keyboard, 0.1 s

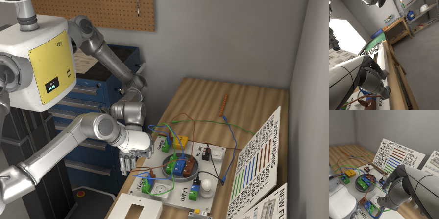R -100 745 849, -1 93 36, 100 0 4, 14, tips 15 30 134, 16 72 136, 7 47 80, -11 44 71. L -173 910 934, -3 98 -17, 13 18 98, 10, tips 16 -33 131, 18 -70 132, 7 -48 74, -11 -45 65. Base. Camera 966, -2 56 83, 100 3 0

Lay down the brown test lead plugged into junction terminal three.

R> x1 L> z43 thumb -1 7 -1 index 0 -2 0 middle 0 0 2 ring 0 1 1
